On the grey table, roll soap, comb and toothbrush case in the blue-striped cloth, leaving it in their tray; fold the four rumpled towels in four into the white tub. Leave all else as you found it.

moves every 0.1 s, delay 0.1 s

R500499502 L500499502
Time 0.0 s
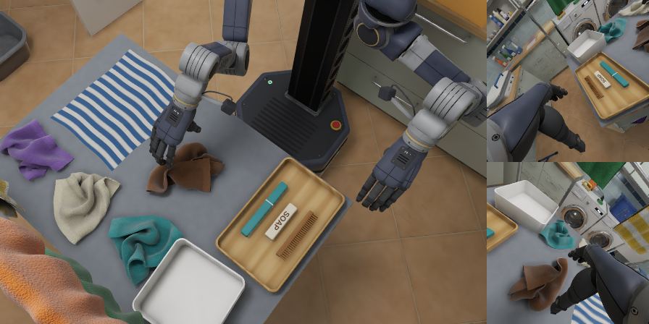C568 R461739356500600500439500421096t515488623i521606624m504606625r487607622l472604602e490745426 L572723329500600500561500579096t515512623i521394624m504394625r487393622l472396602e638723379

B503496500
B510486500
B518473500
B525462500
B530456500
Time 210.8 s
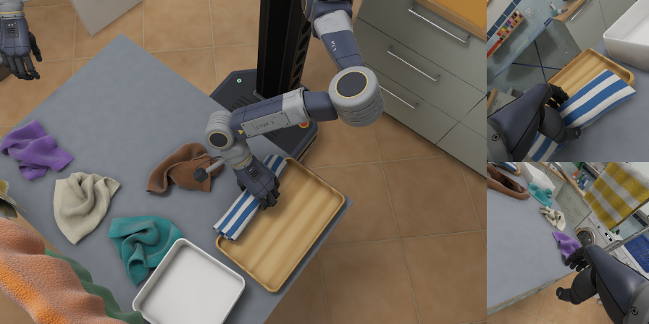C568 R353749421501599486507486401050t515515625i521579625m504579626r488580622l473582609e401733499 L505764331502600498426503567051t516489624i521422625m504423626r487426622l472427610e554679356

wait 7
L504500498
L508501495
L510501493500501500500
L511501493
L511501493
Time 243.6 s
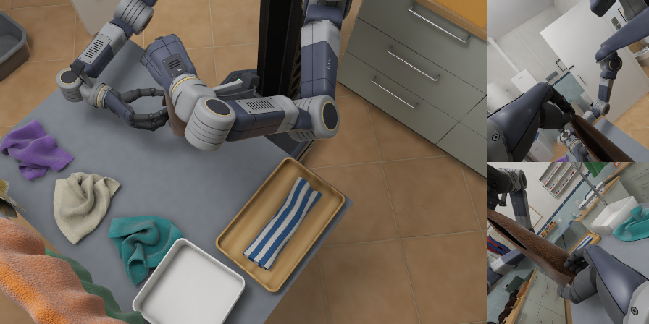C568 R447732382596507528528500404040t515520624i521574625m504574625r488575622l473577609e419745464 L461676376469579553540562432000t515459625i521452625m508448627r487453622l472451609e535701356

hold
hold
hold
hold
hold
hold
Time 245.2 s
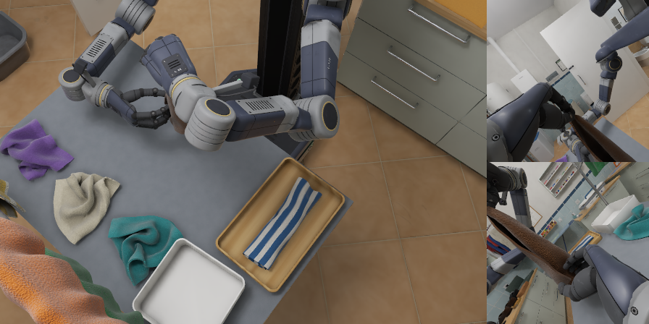C568 R448733384596507528528500404028t515526624i521567625m504570625r488570622l472572609e420746465 L461676376469579553540562432000t515459625i521452625m508448627r487453622l472451609e535701356

R505500505t500503499i500497499m500499499r500493500l500494500
Rt501516495i500491497m500496498r500494500l500494500
Rt503527490i499485495m500493497l500495500
Rt503526490i499486496m500493498
Rt502514494m500495499r500498500
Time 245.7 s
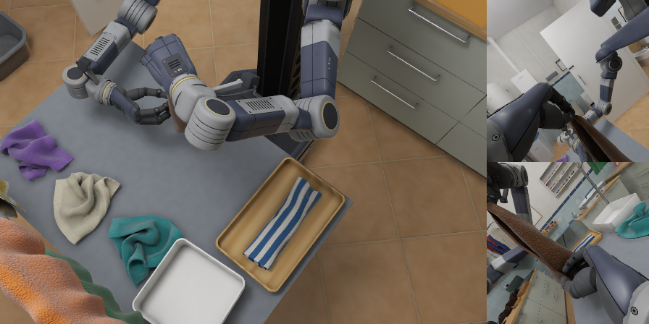C568 R450733385596507528528500404003t516542620i521557623m504563623r488562622l472564609e421747467 L461676376469579553540562432000t515459625i521452625m508448627r487453622l472451609e535701356

Rt501503499i500494498r500497500l500498500
Rt501500501i500494499m500499501r500496500l500497500
Rt501501501i500493499m500499501l500497500
Rt499481506i501508502m500506503r500506500l500506500
Rm500506502
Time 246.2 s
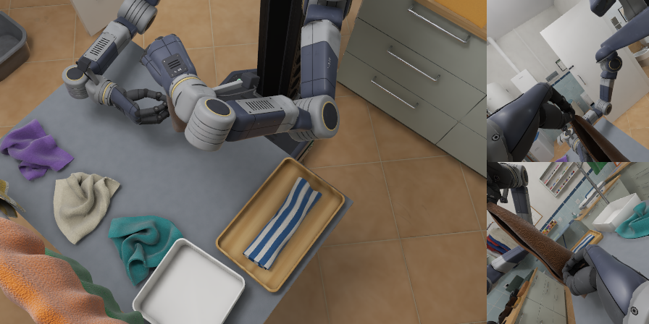C568 R450733385596507528528500404000t516547619i521556624m504558623r488557622l472560609e421747467 L461676376469579553540562432000t515459625i521452625m508448627r487453622l472451609e535701356

hold
hold
hold
hold
hold
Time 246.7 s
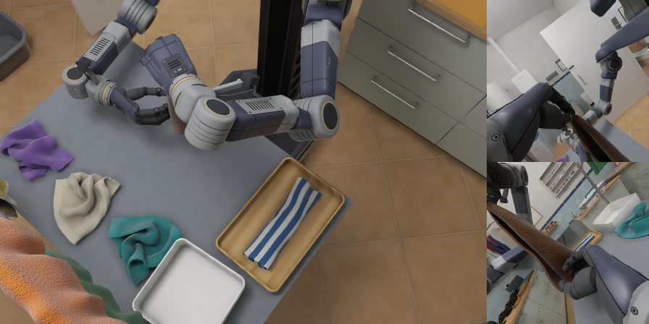C568 R450733385596507528528500404020t515529624i521565626m504564625r488564622l472567609e421747467 L461676376469579553540562432000t515459625i521452625m508448627r487453622l472451609e535701356

hold
hold
hold
hold
hold
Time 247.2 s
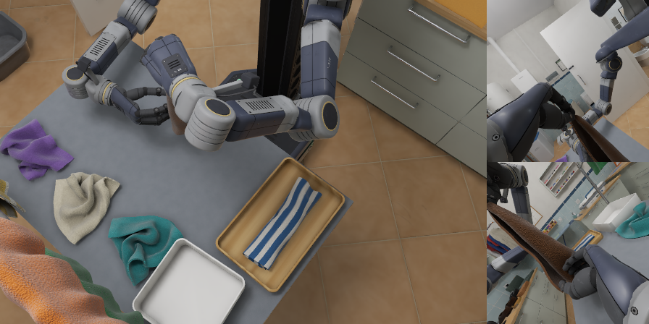C568 R450733385596507528528500404021t515529624i521565626m504564625r488564622l472567609e421747467 L461676376469579553540562432000t515459625i521452625m508448627r487453622l472451609e535701356

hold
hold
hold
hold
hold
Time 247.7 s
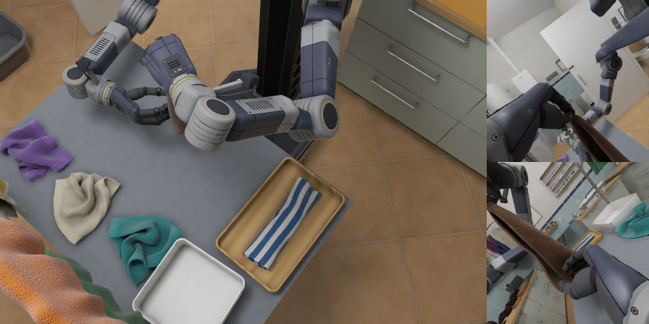C568 R450733385596507528528500404021t515529624i521565626m504564625r488564622l472567609e421747467 L461676376469579553540562432000t515459625i521452625m508448627r487453622l472451609e535701356

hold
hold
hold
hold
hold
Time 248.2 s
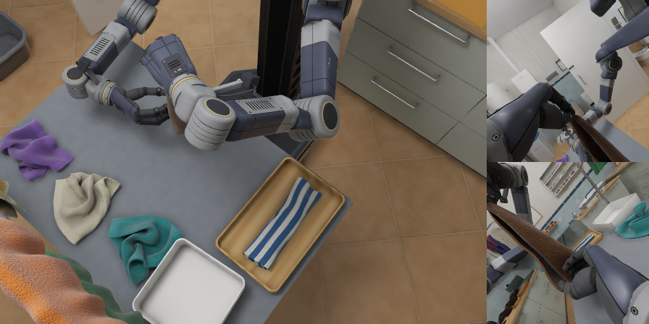C568 R450733385596507528528500404021t515529624i521565626m504564625r488564622l472567609e421747467 L461676376469579553540562432000t515459625i521452625m508448627r487453622l472451609e535701356

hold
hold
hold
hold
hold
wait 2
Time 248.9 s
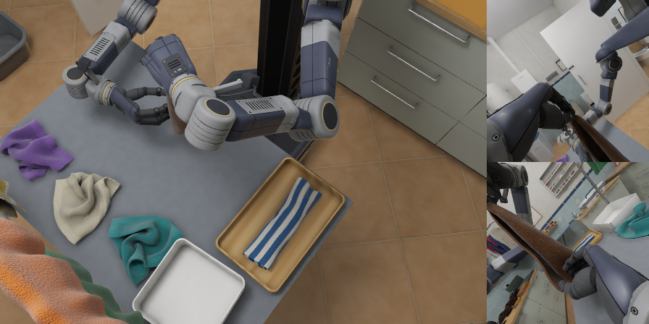C568 R450733385596507528528500404021t515529624i521565626m504564625r488564622l472567609e421747467 L461676376469579553540562432000t515459625i521452625m508448627r487453622l472451609e535701356

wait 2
R494499498500498500500t500495500i500505500m500506500r500506500l500506500
R486499494500495500500t500493500i500507500m500507500r500508500l500507500
R483499492500493500500
R483499493500493500500
R484499493499494500500
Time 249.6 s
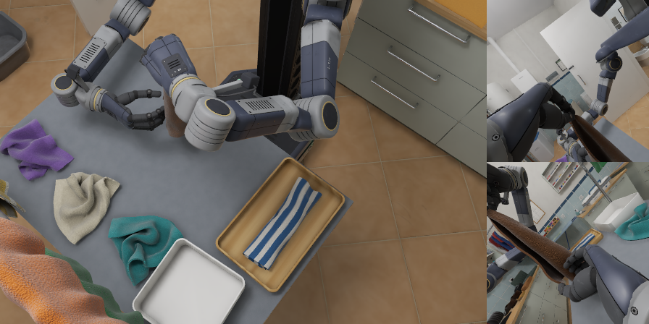C568 R444733382593507535535500406033t515523624i521571626m504571625r488572622l472573609e418741460 L461676375469579553540562432000t515459625i521452625m508448627r487453622l472451609e535701356

R486499494499495500500
R492498498
R498498501500499501500
hold
R501500501
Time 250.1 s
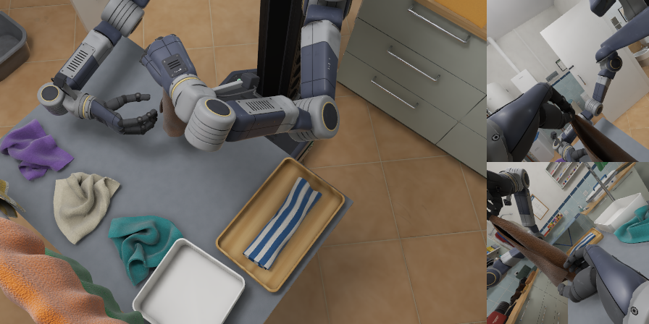C568 R439732380591507541541500409034t515522624i521572626m504571625r488572622l472574609e416732452 L461676376469579553540562432000t515459625i521452625m508448627r487453622l472451609e535701356

R501500501
hold
hold
hold
hold
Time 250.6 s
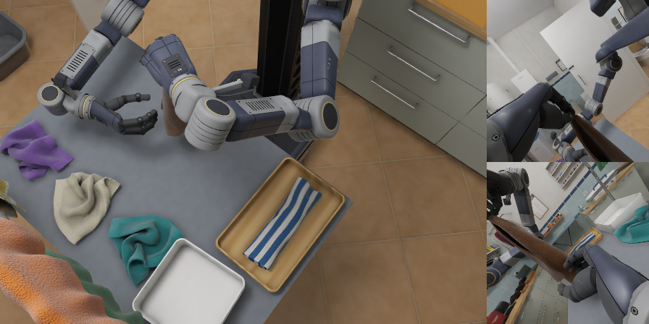C568 R439733380591508541541500409034t515522624i521572626m504571625r488572622l472574609e416732452 L461676376469579553540562432000t515459625i521452625m508448627r487453622l472451609e535701356

hold
hold
hold
hold
hold
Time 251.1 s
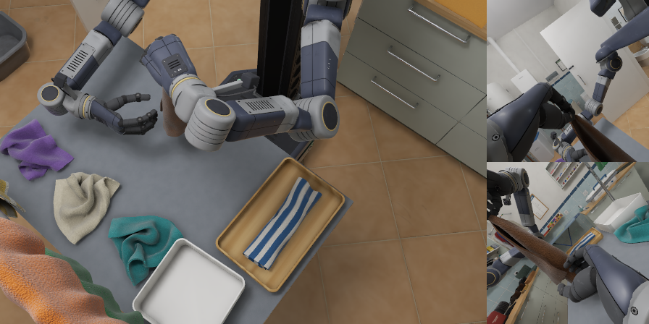C568 R439733380591507541541500409034t515522624i521572626m504571625r488572622l472574609e416732452 L461676376469579553540562432000t515459625i521452625m508448627r487453622l472451609e535701356

hold
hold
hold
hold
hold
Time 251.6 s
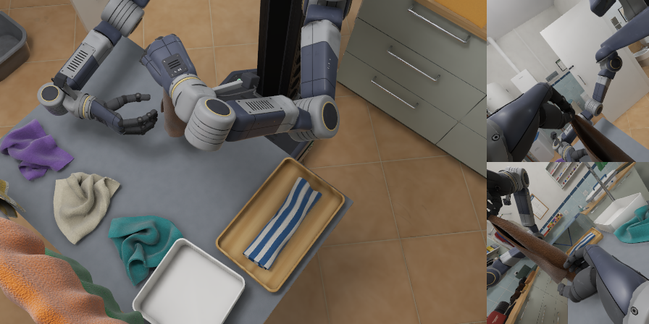C568 R439733380591507541541500409034t515522624i521572626m504571625r488572622l472574609e416732452 L461676376469579553540562432000t515459625i521452625m508448627r487453622l472451609e535701356

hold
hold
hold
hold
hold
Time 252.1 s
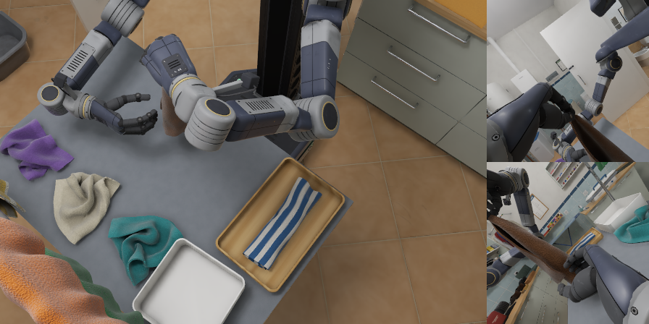C568 R439733380591507541541500409034t515522624i521572626m504571625r488572622l472574609e416732452 L461676376469579553540562432000t515459625i521452625m508448627r487453622l472451609e535701356

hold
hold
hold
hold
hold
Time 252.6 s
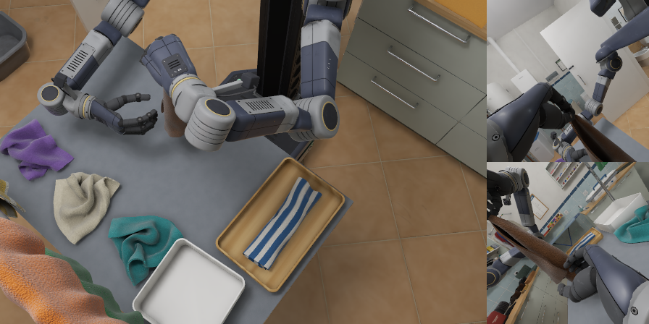C568 R439733380591507541541500409034t515522624i521572626m504571625r488572622l472574609e416732452 L461676376469579553540562432000t515459625i521452625m508448627r487453622l472451609e535701356

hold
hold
R505492502
R508484503
R510483504e497502505
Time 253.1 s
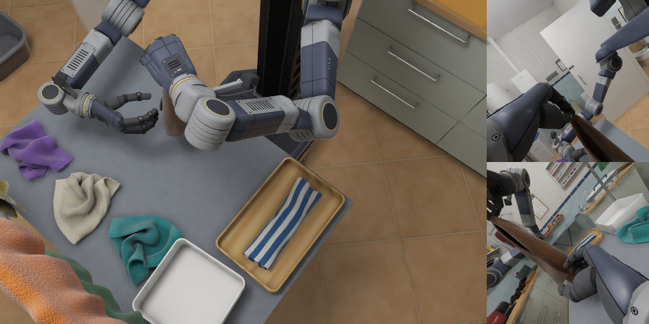C568 R440731380591508541541500409034t515522624i521572626m504571625r488572622l472574609e416733452 L461676375469579553540562432000t515459625i521452625m508448627r487453622l472451609e535701356

R510486505
R510493507
R510499508
R508504507
R507508506
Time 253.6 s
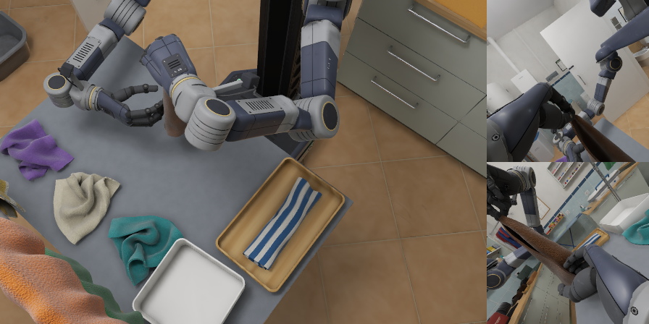C568 R445726383591508541541500409034t515522624i521572626m504571625r488572622l472574609e415736456 L461676376469579553540562432000t515459625i521452625m508448627r487453622l472451609e535701356

R507510506
R506510506
R506509506
R505509505
R503505503
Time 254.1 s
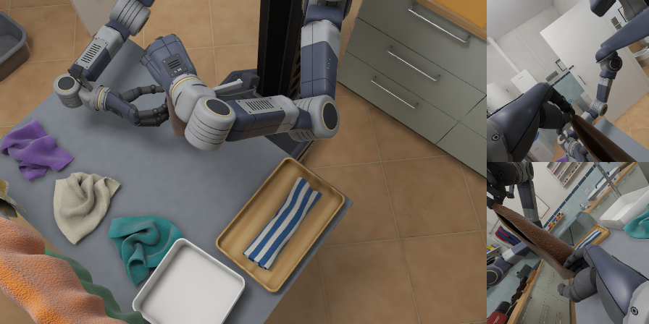C568 R448732386591507541541500409034t515522624i521572626m504571625r488572622l472574609e418741460 L461676376469579553540562432000t515459625i521452625m508448627r487453622l472451609e535701356

R501501502
hold
hold
hold
hold
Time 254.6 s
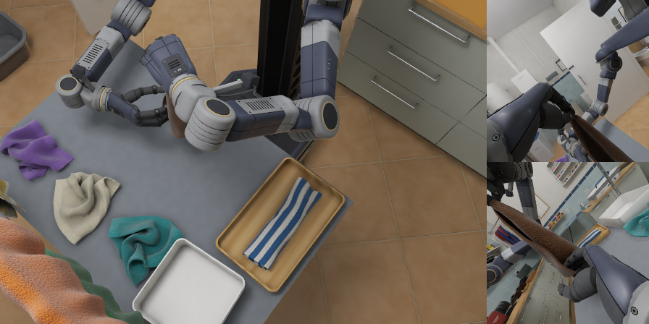C568 R449733386591507541541500409034t515522624i521572626m504571625r488572622l472574609e418742460 L461676376469579553540562432000t515459625i521452625m508448627r487453622l472451609e535701356

hold
hold
hold
hold
hold
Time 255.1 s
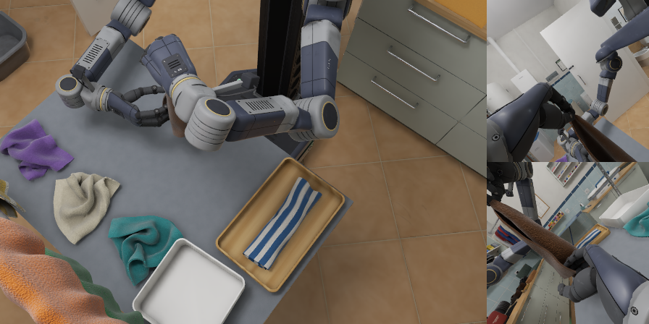C568 R448733386591507541541500409034t515522624i521572626m504571625r488572622l472574609e418742460 L461676376469579553540562432000t515459625i521452625m508448627r487453622l472451609e535701356

hold
hold
hold
hold
hold
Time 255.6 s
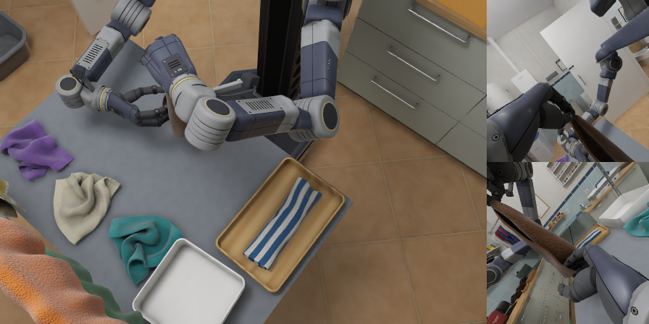C568 R448733386591507541541500409034t515522624i521572626m504571625r488572622l472574609e418742460 L461676376469579553540562432000t515459625i521452625m508448627r487453622l472451609e535701356

hold
hold
hold
R502500500t500506500i500494500m500495500r500494499l501494500
R503500498
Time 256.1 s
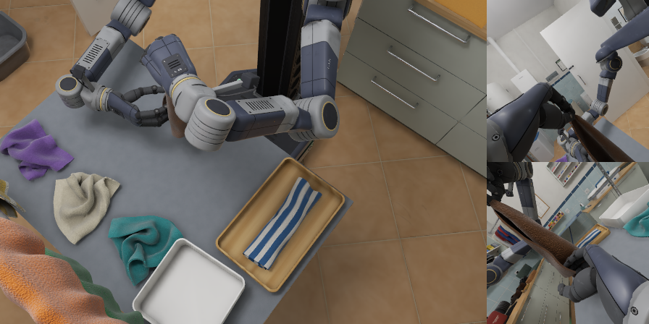C568 R449733386591507541541500409034t515522624i521571626m504571625r488572622l472573609e418742460 L461676376469579553540562432000t515459625i521452625m508448627r487453622l472451609e535701356

R503499498i500494500m500495500r500494500l500495500
R503499498t500504500i500494500m500495500r500495500l500495500
R503499498t500504500i500494500m500495500r500495500l500495500
R503500498t500504500i500494500m500495500r500495500l500495500
Rt500504500i500494500m500495500r500495500l500495500
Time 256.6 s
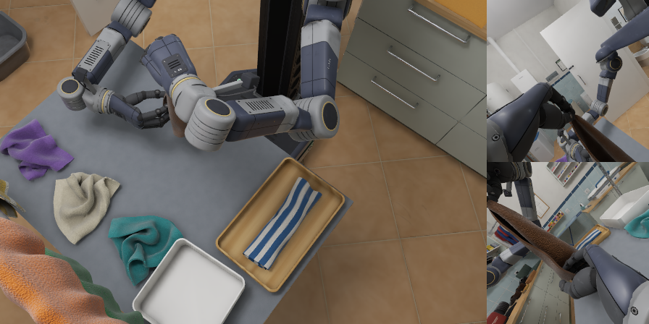C568 R450733384591508541541500409016t515531624i521561626m504562625r488562621l473564609e418741459 L461676376469579553540562432000t515459625i521452625m508448627r487453622l472451609e535701356

Rt500504500i500494500m500495500r500495500l500495500
Rt500504500i500494500m500495500r500495500l500495500
Rt500505500i500493500m500494500r500495500l500495500
Rt500505500i500493499m500494500r500495500l500495500
Rt500505500i499494499m500494500r500495500l500495500
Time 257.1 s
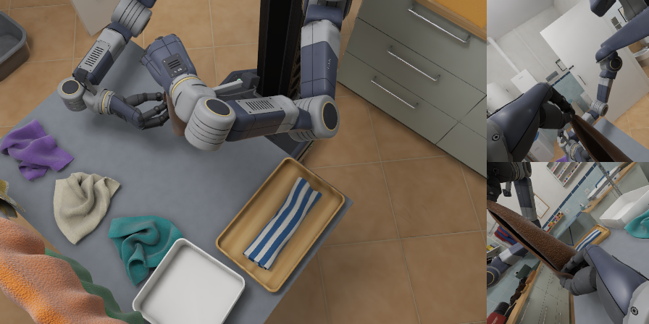C568 R450733384591508541541500409003t515536625i522553626m504554626r487555622l472556609e419741459 L461676376469579553540562432000t515459625i521452625m508448627r487453622l472451609e535701356

Rt500507499i499494498m500494499r500495500l500495500
Rt500505499i499496499m500499499r500495500l500495500
Rt501517494i499489496m500496497
Rt503530487i498482492m501492495
Rt505539480i497477489m501490495
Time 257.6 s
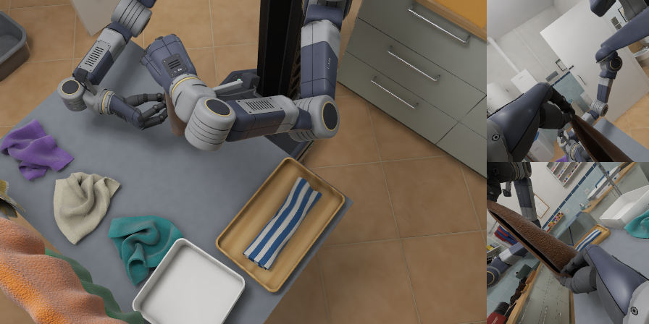C568 R450733384591507541541500409000t515537625i522551626m504550625r487548622l472549609e419741459 L461676376469579553540562432000t515459625i521452625m508448627r487453622l472451609e535701356

Rm501490495
hold
hold
hold
hold
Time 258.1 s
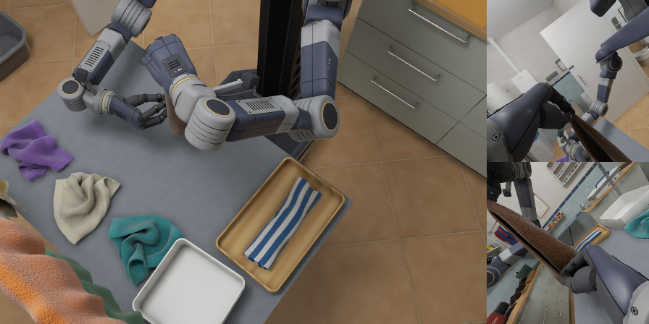C568 R450733384591507541541500409000t515538625i521551626m503548625r487547622l472549609e419741459 L461676376469579553540562432000t515459625i521452625m508448627r487453622l472451609e535701356

hold
hold
hold
hold
hold
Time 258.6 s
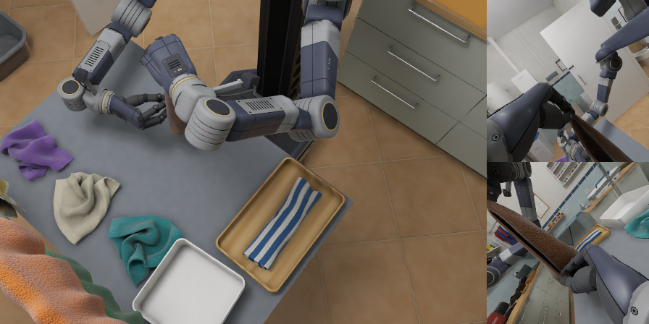C568 R450733384591507541541500409000t515538625i521551626m503548625r487547622l472549609e419741459 L461676376469579553540562432000t515459625i521452625m508448627r487453622l472451609e535701356

hold
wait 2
R496496504499504503500 L501500502500493499500e511500498
R492494507498508506500 L503501502500487497500
R491493509498510507500 L505502502500485497500
R492493509498510507500 L504502502500485498500
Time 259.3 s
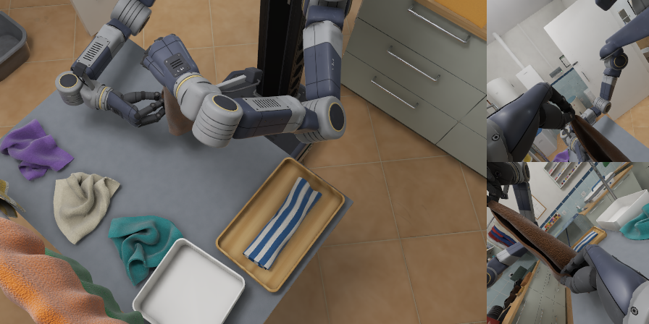C568 R448732385593512535535500407000t515538625i521551626m503548625r487547622l472549609e418743462 L461676375466580550547561436000t515459625i521452625m508448627r487453622l472451609e540702355

R491493509498510508500 L503502502500485497500
R491493508498509508500 L502502501500485497500
R491493508498509507500 L503502502500485497500
R492494509498510507500e496503516 L503502502500485497500e523501502
R492493509499510508500 L503503502500485497500
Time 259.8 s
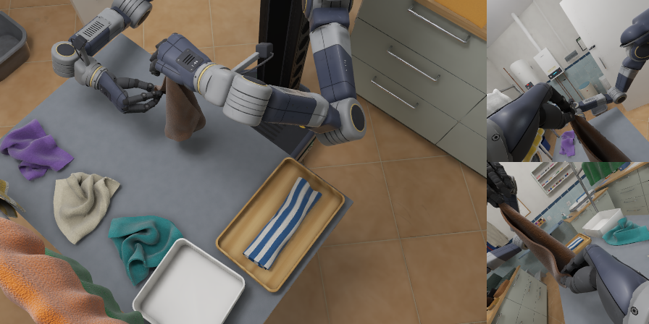C568 R443729388595526517518500402000t515538625i521551626m503548625r487547622l472549609e416746472 L463678375458582539567557452000t515459625i521452625m508449627r487453622l472451609e552705356

R492492509499509508500 L504503502501485497500
R492492510498509508500 L503503502502485497500
R493493510499510509500 L503504502502485497500
R493492510499510509500 L503505503502485497500e521495504
R493491511499509509500 L504505503503485497500e520493504
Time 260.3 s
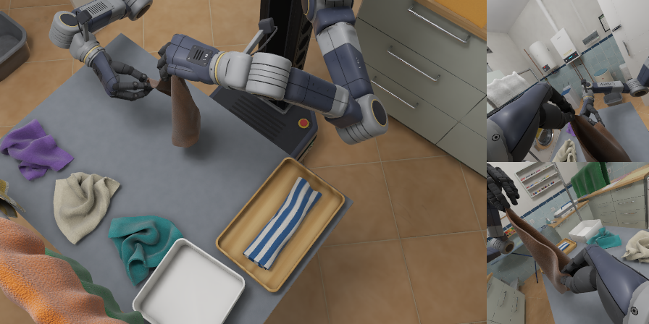C568 R439726392591541499499499400000t515538625i521551626m503548625r487547622l472549609e415748480 L464680375453584529581554475000t515459625i521452625m508449627r487453622l472451609e563705357

R493491511500509509500 L504505502503485497500e520493505
R494491511500509509500 L503506502504486497500e518491505
R494491511500509510500 L503507502505486496500e517489505
R494491512500510510500 L504507502505486496500e516489505
R495490512500509510500 L504506503505486497500e513489505
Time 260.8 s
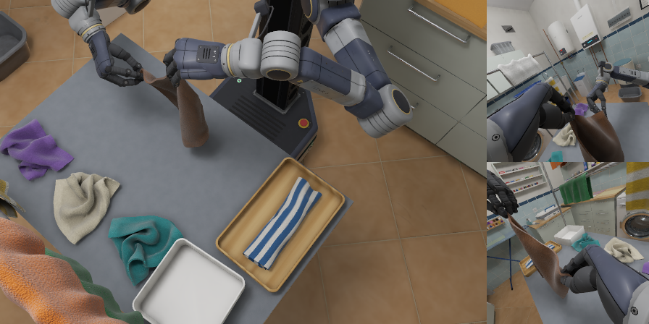C568 R434722397581557483481497402000t515539625i521551626m503548625r487547622l472549609e414748486 L465684376452585522587549502000t515458625i521452625m507449627r487453622l472451609e574700360

R495490512501509510500 L504508503505486497500e512490505
R495490512501509510500 L504508503506486497500e513485506
R496489512501509510500 L504508503506486497500e512483506
R497489512502509511500 L504508503506486497500
R497489512502509511500 L504508503507487497500
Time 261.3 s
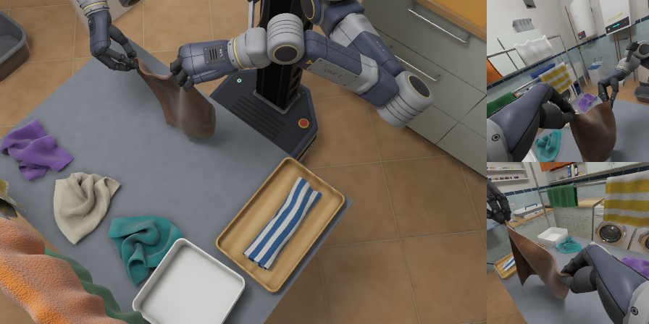C568 R431717402564571471465493407000t515539625i521551626m503548625r487547622l472549609e410745490 L467688377452586518586542530000t515458625i521452625m507449627r487453622l472451609e582693363

R497489511502509511500 L504509503507487498500
R497488511503509511500 L504509502507486499500
R499487511504509512500 L504510503508486499500
R500487511504509512500 L505510504508487499500
R500487510504509512500 L505510504508487500500e505490504
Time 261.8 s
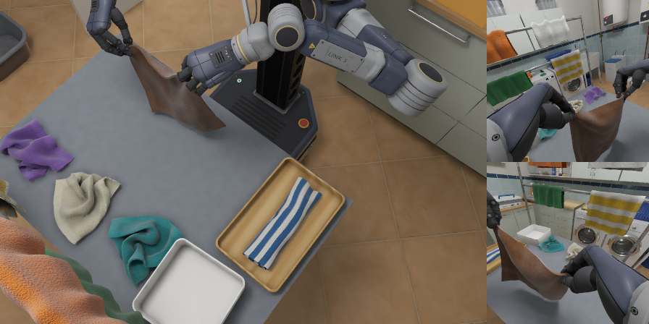C568 R428712408541584465451488414000t515539625i521551626m503548625r487547622l472549609e403736491 L469693378450585517576533556000t515458625i521452625m507449627r487453622l472451609e587687366

R500487509504508512500e482466494 L505510504508488500500e504491504
R501486509504508512500e480459497 L505511504509488500500e503493501
R502486510505508512500e480453500 L505511504509488501500
R502487510505508512500e483448502 L505510504508487501500
R501489509505508511500e488451500 L505509504507488501500
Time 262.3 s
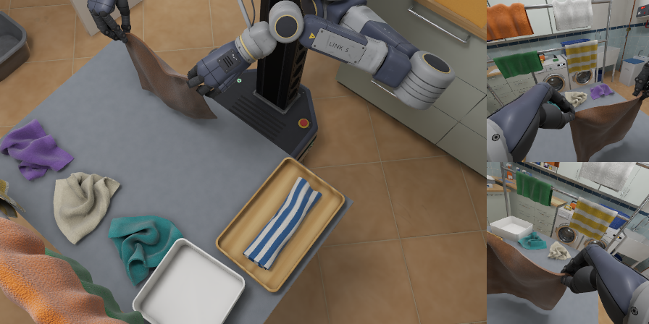C568 R427705413515593468441482421000t515539625i521552626m503548625r487547622l472549609e392716489 L471699379446582519560522577000t515458625i521452625m507449627r487453622l472451609e589683368

R501493506503505507500e494469499 L503506503505493500500
R501497502e499489499
Re500500500
hold
hold
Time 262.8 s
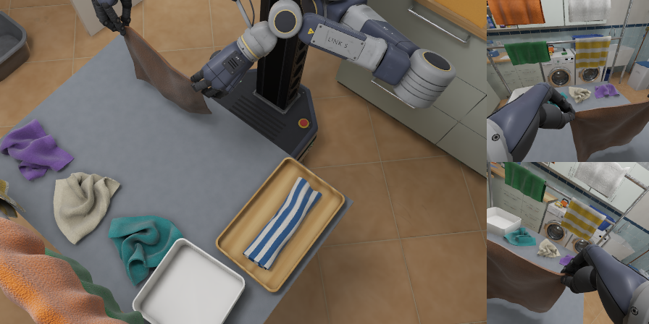C568 R427702415503596471437479425000t515539625i521552626m503548625r487547622l472549609e389702489 L472702380443580518551517585000t515458625i521452625m507449627r487453622l472451609e588681368

hold
hold
hold
hold
hold
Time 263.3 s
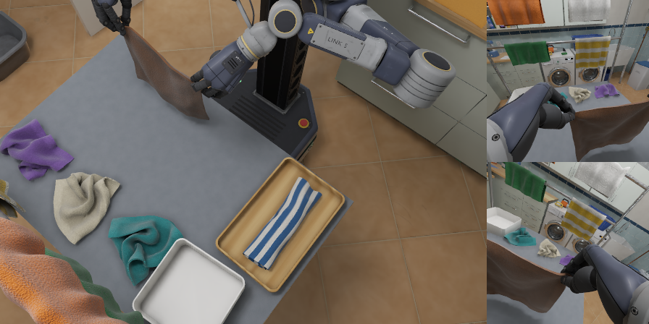C568 R427702415503596471437479425000t515539625i521552626m503548625r487547622l472549609e389702489 L472702380443580518551517585000t515458625i521452625m507449627r487453622l472451609e588681368

hold
hold
hold
hold
hold
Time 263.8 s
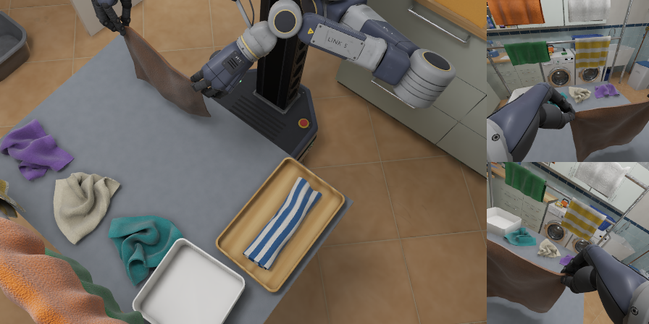C568 R427702415503596471437479425000t515539625i521552626m503548625r487547622l472549609e389702489 L472702380443580518551517585000t515458625i521452625m507449627r487453622l472451609e588681368

hold
hold
hold
hold
hold
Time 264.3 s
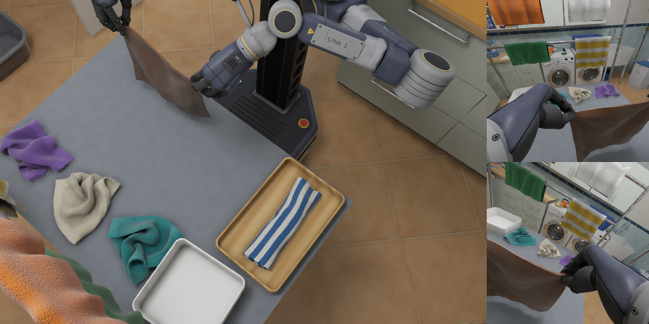C568 R427702415503596471437479425000t515539625i521552626m503548625r487547622l472549609e389702489 L472702380443580518551517585000t515458625i521452625m507449627r487453622l472451609e588681368

hold
hold
R499509499501500499500e500499509 L500509499501501500500
R497519496502500498500e500502515 L497519497502501499500
R494523492503499498500e501508512 L493523492502502499500
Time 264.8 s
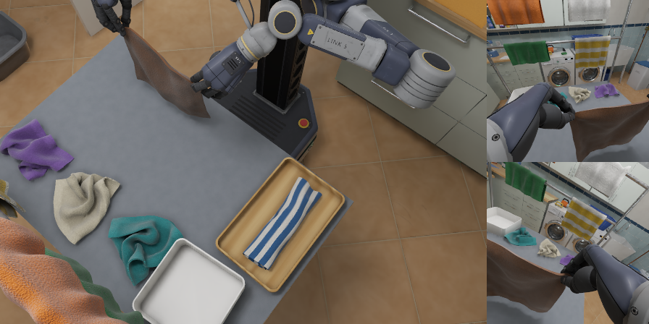C568 R426704415504596472437480425000t515539625i521552626m503548625r487547622l472549609e389702490 L472704380443580519551516584000t515458625i521452625m507449627r487453622l472451609e588683368

R490523488503499498500e502514507 L490523487502502498500
R487521485503499498500 L488521484503502498500
R486519483503499497500 L487519483503502498500
R486517482503499497500 L486517482502503498500
R485517481503500498500 L486516481502503498500
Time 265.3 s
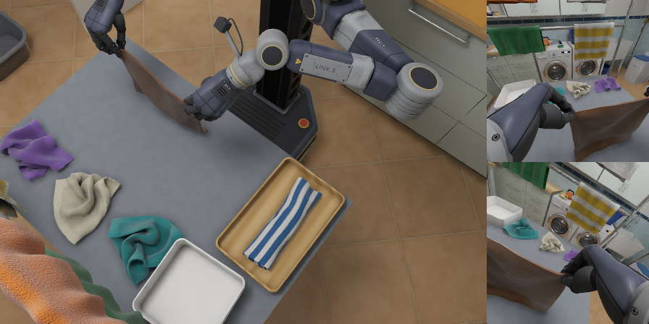C568 R421716408509597478438488423000t515539625i521552626m503548625r487547622l472549609e390708493 L466716373447581526555510583000t515458625i521452625m507449627r487453622l472451609e585690365

R485517482503500498500 L486517482503502498500e486505493
R486518483502499498500 L486518482503502498500
R486518483502499498500 L486519483502502498500
R487519483503499498500 L487519483502502498500
R487520484503500497500 L487520483502502498500
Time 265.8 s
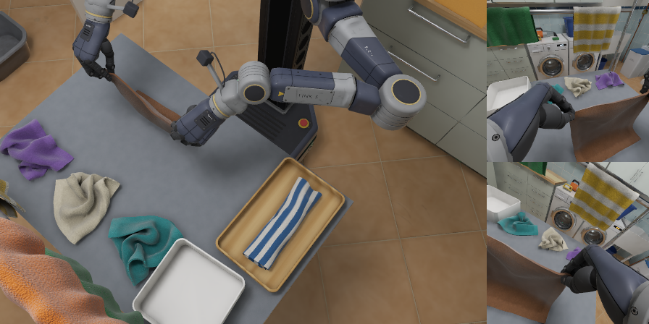C568 R413726397513598484439495421000t515539625i521552626m503548625r487547622l472549609e391713490 L458726362452581532560503580000t515458625i521451625m507449627r487453622l472451609e578695361

R487520484502500498500 L487520483502502498500
R487520484502499498500 L487520484502502498500e485508495
R487520484503499498500 L488520484502502498500e482506495
R487519483503499498500 L487519483502502498500
R487519483502500498500 L487519483503501498500
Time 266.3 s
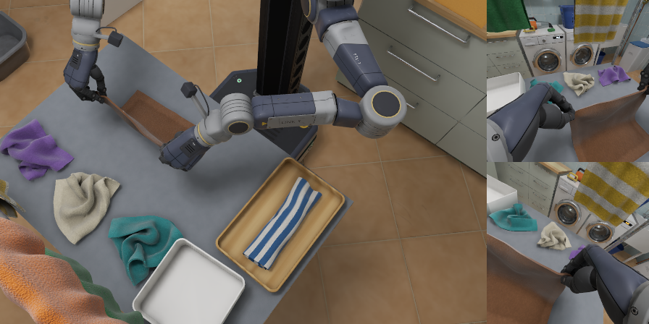C568 R406737388518598490440503420000t515539625i521552626m503548625r487547622l472549609e393717485 L451737353457582538563497577000t515458625i521451625m507449627r487453622l472451609e569700358

R486519483502500498500 L486519482502501498500
R486518482503499498500 L486518482502502498500
R486517482503499498500 L486517482502502499500
R486517483502500498500 L486517483502502499500e478509499
R488515485501500499500 L488515485502501499500
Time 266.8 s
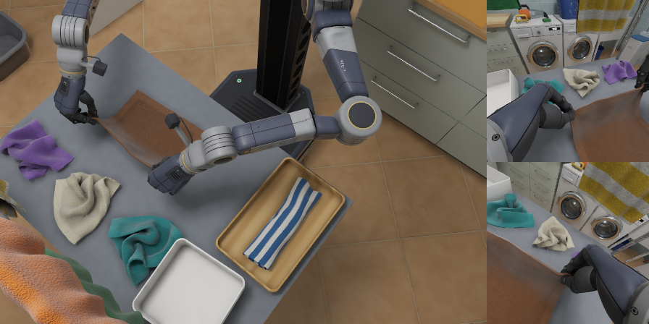C568 R398748378523597496441511420000t515539625i521552626m503548625r487547622l472549609e395718477 L444748343461581544566491575000t515458625i521451625m507449627r487453622l472451609e558707357

R491511488501499499500 L491511488501501499500
R495506494 L495506494
hold
hold
hold
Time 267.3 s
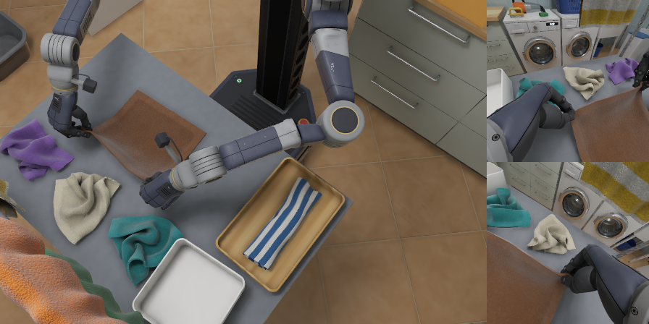C568 R394753372525597499442514419000t515539625i521552626m503548625r487547622l472549609e396718472 L439754337463581547567488573000t515458625i521451625m507449627r487453622l472451609e552709357

hold
hold
R505497508497501503500 L507496509497498502500
R510493517493501506500e497509524 L513493518493495505500
R514492523490501507500e498513532 L517491525491494507500
